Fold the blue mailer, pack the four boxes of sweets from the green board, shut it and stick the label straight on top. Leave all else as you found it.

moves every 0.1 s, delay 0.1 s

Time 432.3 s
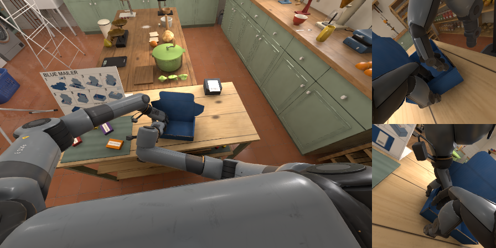C558 R462656327498600498510502599052t517512624i527581624m506581624r484581621e544618270 L462671350497600500400497507018t517471624i525436625m506436625r486436621e406579287 E492559

L497491503500500501500t500514500i501485500m500485500r499485500
L498487503t500514500i501486500m500486500r499487500e494488502
L499485502500500501500
L499484502
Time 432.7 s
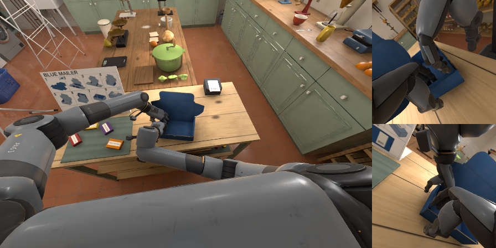C558 R462656327497600498510502599052t517512624i527581625m506581624r484581621e544618270 L462664351495600501400495507051t516487624i527419625m506419625r484420621e403574287 E492559

L499485502i500499500
Ri500504500 L499484502
L499484502499500500500
L498485502499500501500
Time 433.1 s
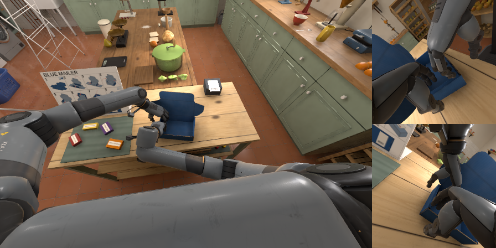C558 R462656327497600498510502599052t517512624i527581625m506581624r484581621e545618270 L461657351495600500400495507053t516488624i527419625m506419625r484419621e401571287 E492559

L492486502500500505500
L485490501500500509500
L486498500500500510500
L491506500500500510500
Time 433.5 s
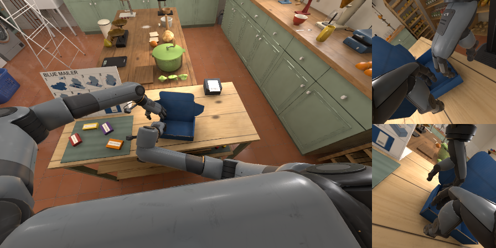C558 R462656327498600498510502599052t517512624i527581625m506581624r484581621e545618270 L457653351484599501401484507053t516488624i527419625m506419625r484419621e398566287 E492559

L495509501
L498509502500500502500
L498510502
L499509501
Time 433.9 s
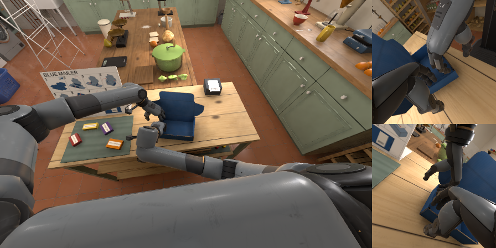C558 R462656327497600498510502599052t517512624i527581625m506581624r484581621e544618270 L455656350479598501402479507052t516488624i527419625m506419624r484419621e399566288 E492559

L498508501
hold
hold
L499507501500500506500e504496505
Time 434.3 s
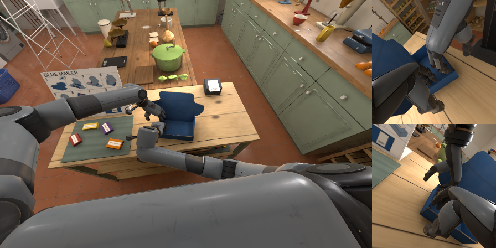C558 R462656327497600498510502599052t517512624i527582625m506581624r484581621e544618270 L455656351479598502402479507051t516488624i527420624m506420624r484419621e399567288 E492559

Ri500502501 L501507501500500510500e507493508
L500509501500500508500i500498500m500498500
L498510501m500497501
Ri500501500 L496511501m500495501
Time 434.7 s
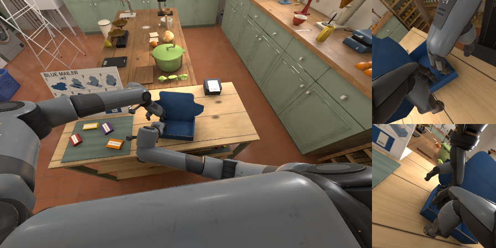C558 R462656327497600498510502599053t517512624i527582625m506581624r484581621e544618270 L456656351472596503404472507050t516488624i526421624m506422624r484419621e401565290 E492559

L496512502i500496501
Li500495501m500494501
Ri500500501
Ri500499501 Li501494502m500493502
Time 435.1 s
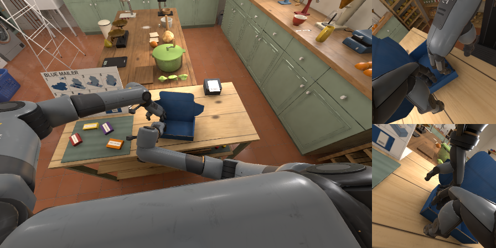C558 R462657327497600498510502599053t517512624i527583625m506581624r484581621e544618270 L456656351472596502404472507050t516488624i526422624m506421624r484419621e401565290 E492559

hold
Ri500499500 Lm500492502
R502509503i500498500 L496512501499499500500i501493500
R501506503 L495511502499499498500i501492500m500492501
R500502503i500498501 L495510502500500496500
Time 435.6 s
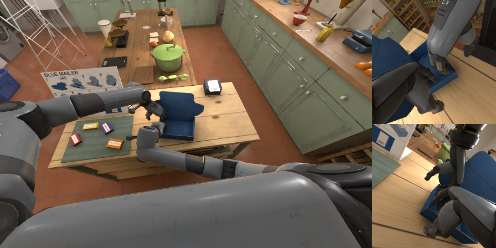C558 R462656327498600497510503599052t517512624i527582625m506581624r484581621e544618270 L456656351475597501403475506051t516488624i527420625m506420624r484419621e400565289 E492559

R500497502498500499500 L495508501500500497500
R503491498505496499500 L497507501500500499500
R508486493511492498500
R514488492510488499500i500500499 Lm500494502
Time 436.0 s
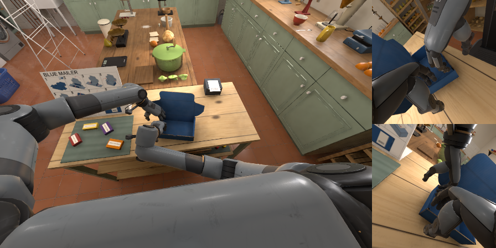C558 R464652325500600505505495600052t517512624i527580625m506581624r484581621e548619269 L455656350480598502402480507055t516488624i527414625m506418624r484419621e400566287 E492559

R518492495505485500500 Li500502500
R520497499501483499500e539498506 Li500505500
R521499502499482499500
R522500505498481499500 Li500504500m500494503
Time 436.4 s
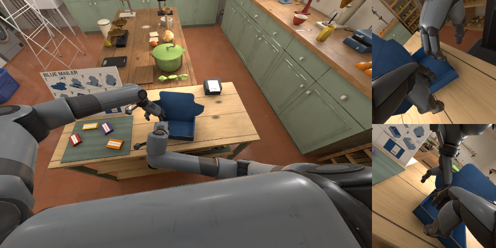C558 R472650324499600509480491598052t517512624i527580625m506581624r484581621e564618271 L455656350480598502402480507054t516488624i527417625m506419624r484419621e399566287 E492559

R523501506498481499500
R522501508498482499500 Li500503499
R521501510498482499500 Li500503499m500493502
R521501512498482499500 L497507500499499501500
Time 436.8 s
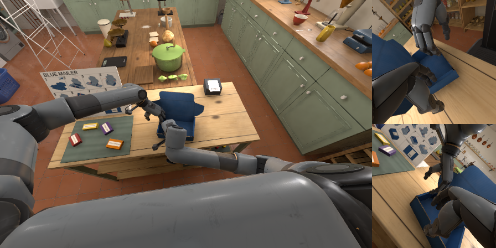C558 R482650327498600507453493588052t517512624i527580625m506581624r484581621e580613274 L455656351480598502402480507052t516488624i527420624m506420625r484419621e399566287 E492559

R521502513498482499500 Li500499500
R521502514498482499500e531476515 L498507500m500493502
R521501514499482500500e530473516 Lm500493502
R522502514498481500500e528472515
